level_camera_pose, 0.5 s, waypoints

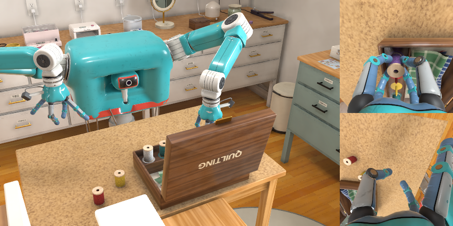R -363 595 997, 1 100 -1, 21 1 98, 29, tips 0 -21 123, 96 0 108, 0 21 123, -96 0 109. L 143 712 1080, 0 100 0, 94 0 -33, 28, tips 0 19 123, 20 0 123, 0 -22 123, -21 0 123. Base. Camera 794, 0 50 87, 100 0 0
R409649499501600499521501598029t500500500i500500500m500500500r500500500 L536678520500600500594500467028t500500500i500500500m500500500r500500500 B500500500

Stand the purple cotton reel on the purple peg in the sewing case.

L536678520500600500594500467035t500504500i504500500m500496500r496500500
